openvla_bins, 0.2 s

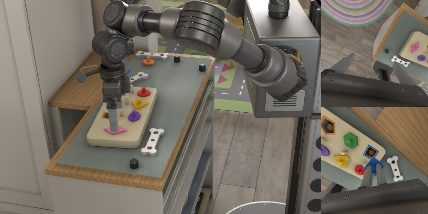R -141 -144 2022, 4 86 51, -58 -39 71, 13. L -123 23 1481, 4 86 51, 2 -51 86, 110. Base. Camera 1024, -4 -86 -51

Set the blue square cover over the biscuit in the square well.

122 153 130 128 120 122 15 128 128 128 128 128 128 255 128 128 128
